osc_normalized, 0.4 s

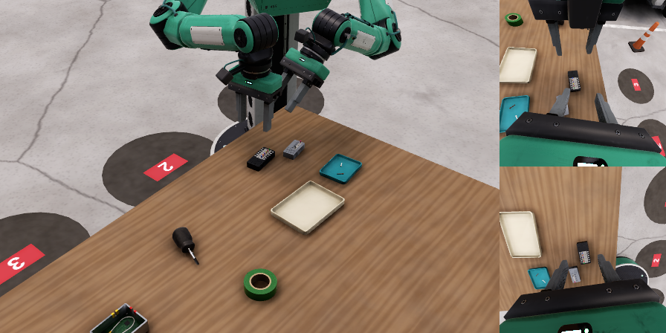R 764 -324 951, 2 -3 -100, -77 -64 0, 58. L 693 -235 944, 26 -66 -70, -93 -37 0, 50. Camera 1799 -617 1651, -76 21 -61, 27 96 -2

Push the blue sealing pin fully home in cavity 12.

done
